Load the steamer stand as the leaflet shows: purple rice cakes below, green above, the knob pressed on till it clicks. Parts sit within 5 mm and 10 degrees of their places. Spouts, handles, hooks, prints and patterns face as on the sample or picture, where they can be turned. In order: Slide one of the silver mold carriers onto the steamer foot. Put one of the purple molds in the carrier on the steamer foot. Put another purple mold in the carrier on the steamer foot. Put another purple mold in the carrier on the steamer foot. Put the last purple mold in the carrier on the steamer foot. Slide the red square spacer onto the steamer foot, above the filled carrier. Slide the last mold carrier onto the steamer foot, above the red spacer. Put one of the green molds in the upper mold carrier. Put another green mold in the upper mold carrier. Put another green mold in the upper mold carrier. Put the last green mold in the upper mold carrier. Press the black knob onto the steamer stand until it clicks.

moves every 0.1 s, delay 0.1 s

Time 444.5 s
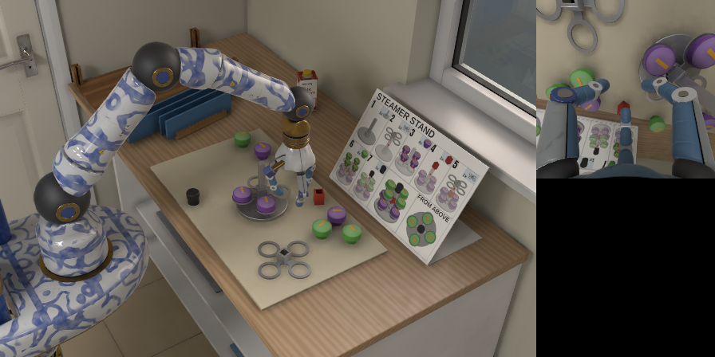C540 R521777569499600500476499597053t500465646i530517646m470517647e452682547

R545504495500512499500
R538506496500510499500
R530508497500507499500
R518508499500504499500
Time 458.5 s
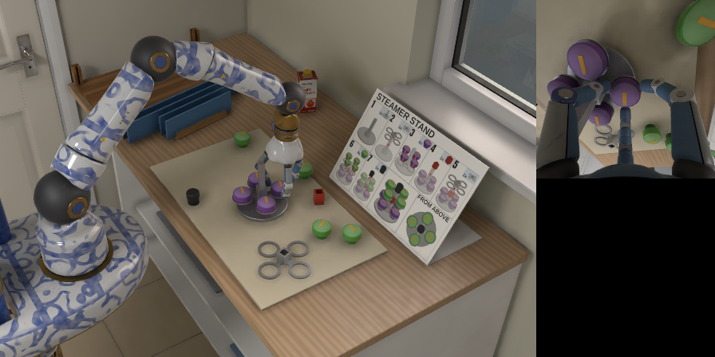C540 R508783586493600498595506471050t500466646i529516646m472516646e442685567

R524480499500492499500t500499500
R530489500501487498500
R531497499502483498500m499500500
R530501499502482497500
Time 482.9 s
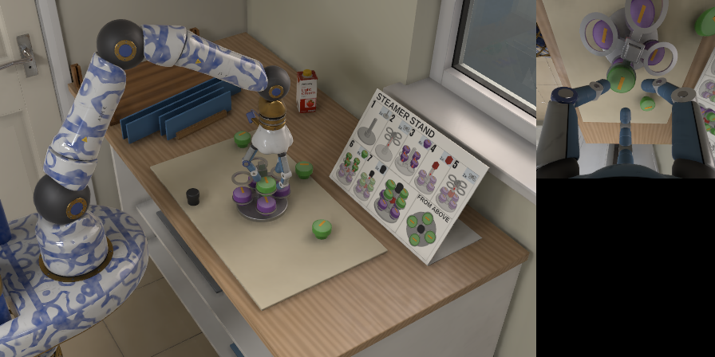C540 R506763567499600500600501508052t500466646i529517646m470517646e434671552

R539514481500483499500
R536521483500483499500
R533526484500483499500m499501500
R530529486500484499500
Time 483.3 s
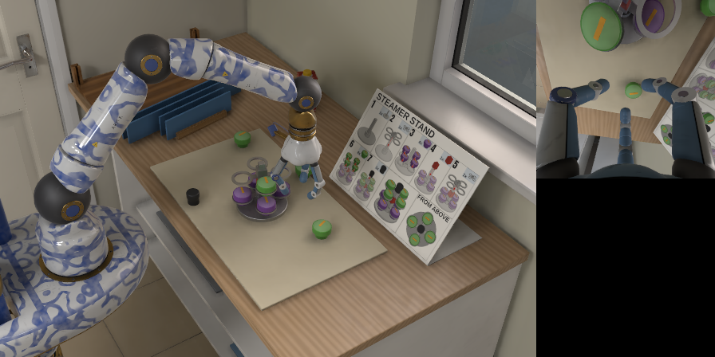C540 R522769560498600499595502531053t500465646i530517646m470517646e448680551

R524528489500487499500
R517524492500491499500e518519500
R510518495
R505512497
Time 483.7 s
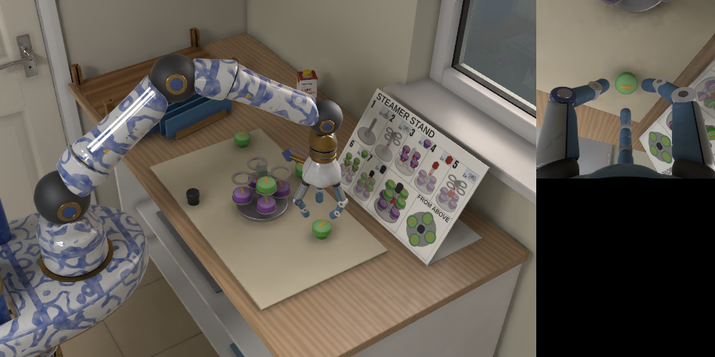C540 R531780555499600499589501546053t500465646i530517646m470518646e456688550

R501505499500500500500
R500501500
hold
hold
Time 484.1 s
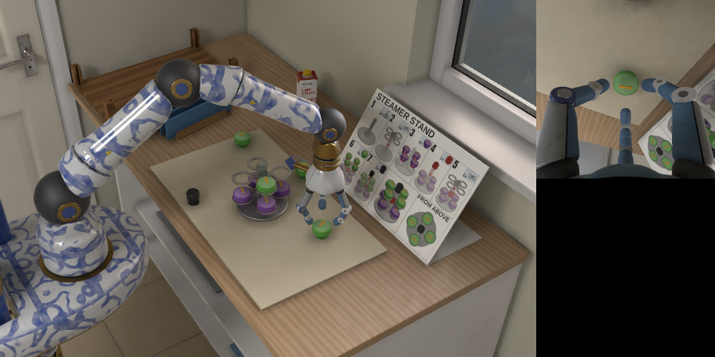C540 R532782555499600499588501547054t500465646i530517646m470518646e457689550

R500505500
R500512500501500499500
R500517500
R500517500
R500514500
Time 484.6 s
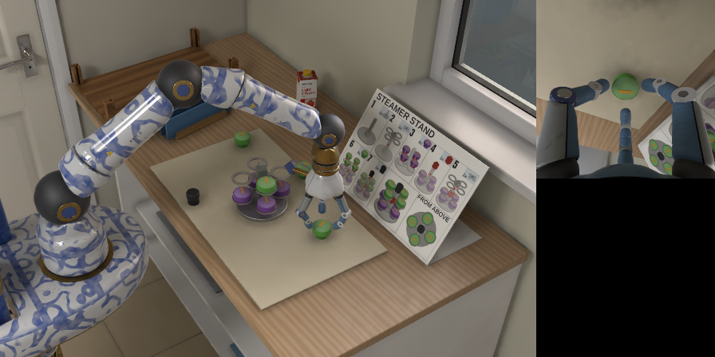C540 R532787555500600500589500547054t500465646i530517646m469518646e458691550

R500509500
R500504500500499500500
hold
hold
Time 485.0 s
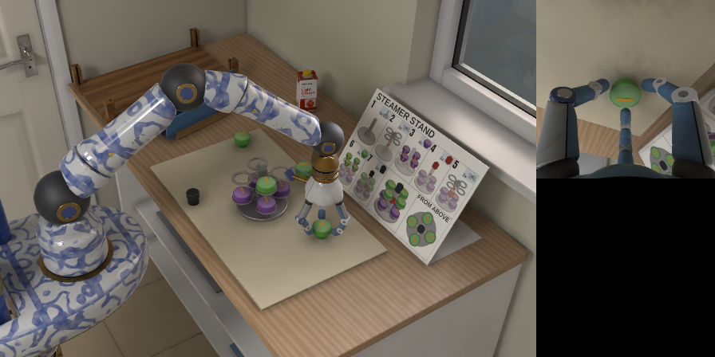C540 R532791555500600500588500547054t500465646i530517646m469518646e459692550

R499501499t500502500i498499500m501499500
Rt500504500i496498500m503498500
hold
Rt500504500i496498500m503498500
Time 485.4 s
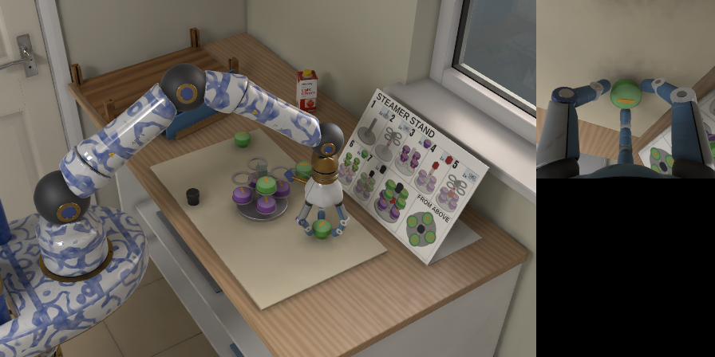C540 R531791555500600500588500547047t500469646i527516646m472516646e459692550

R500500500t500504500m503498500
R500499500m503498500
R500492501t500501500i497498499m502499500
R499482502t500506498i491494497m508496498
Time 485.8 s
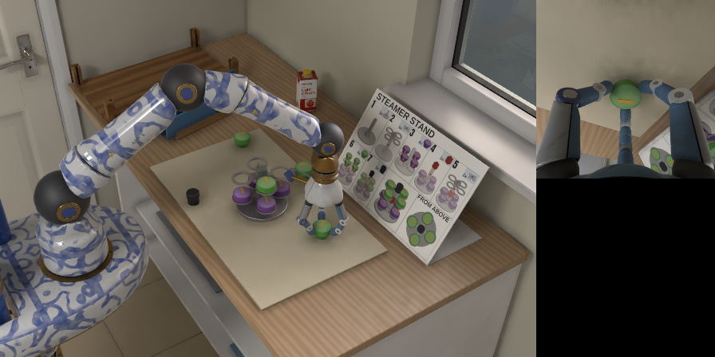C540 R531791555499600500588500547043t500471646i526515647m474515646e459692550

R496468505500497500500t500511496i485491494m514492495
R492458509500491500500t500512495i484491493m515491493
R486457518500482500500m514492494
R479462526500473500500t500511496i486492494
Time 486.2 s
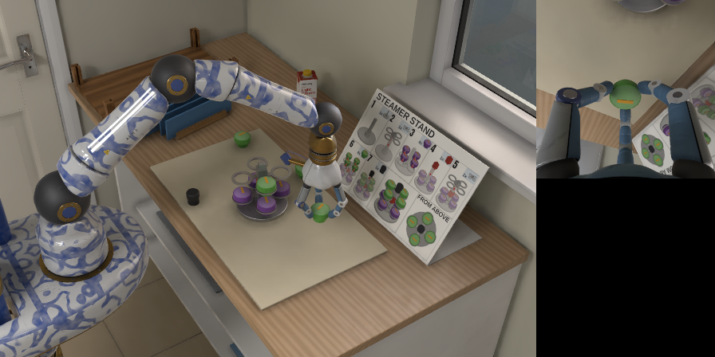C540 R528775559500600500581500558040t500472646i524514646m475514646e452684550

R474469532500468501500
R472475535500467501500i485491494
R470481538500467501500
R470486538500469500500
